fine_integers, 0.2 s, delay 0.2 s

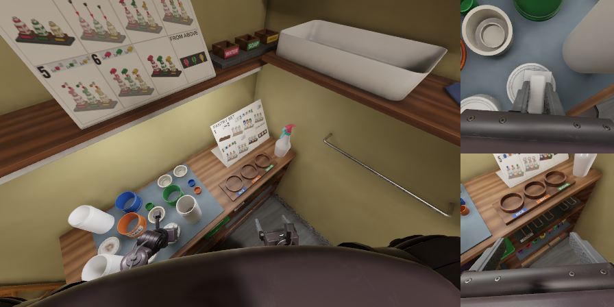R 266 -195 978, 78 1 -62, 1 -100 0, 104. L 307 255 842, 35 -1 -94, -3 -100 0, 23. Base. Head -7 53. Camera 124 -10 1649, 60 -7 -79, -12 -99 0
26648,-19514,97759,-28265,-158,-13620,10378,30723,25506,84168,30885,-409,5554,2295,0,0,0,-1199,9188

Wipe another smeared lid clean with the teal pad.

26715,-19516,97741,-28274,-161,-13609,10378,31877,26503,83942,30898,-403,5493,1704,0,2,-1,-1193,9186
